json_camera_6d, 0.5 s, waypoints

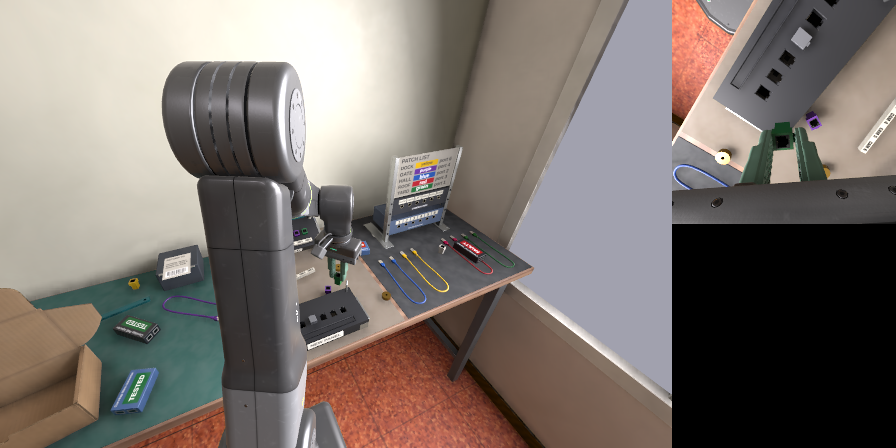R 5 136 729, 1 82 57, -91 -23 35, 21. Base. Camera 665, 0 -82 -57
{"arm": {"position": [0.005, 0.136, 0.729], "rotation": [-0.418, 0.521, -0.745, -0.909, -0.235, 0.346], "gripper": 0.021}, "base": [0.000, 0.000, 0.000]}

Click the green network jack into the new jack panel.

{"arm": {"position": [0.018, 0.166, 0.711], "rotation": [-0.907, 0.242, -0.346, -0.422, -0.515, 0.746], "gripper": 0.000}, "base": [0.000, 0.000, 0.000]}
